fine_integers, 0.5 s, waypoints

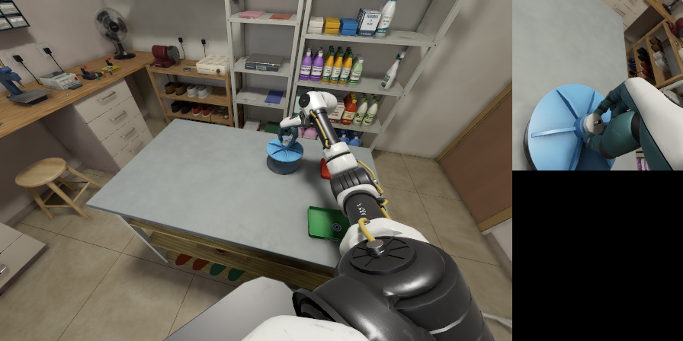R 535 -514 969, 0 -1 -100, 90 43 0, 13, tips 16 27 124, 15 67 126, 7 44 63, -10 42 56, -22 41 52. Base. Head -33 45. Camera 74 -50 1460, 57 -38 -73, -54 -84 1
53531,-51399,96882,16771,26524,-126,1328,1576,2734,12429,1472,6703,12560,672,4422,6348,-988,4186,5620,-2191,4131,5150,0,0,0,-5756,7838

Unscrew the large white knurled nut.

53566,-51350,96900,12281,28979,-14,0,1527,4434,11932,1808,4807,11976,672,4431,6333,-997,4170,5643,-2137,4090,5204,-38,-14,-9,-5751,7836
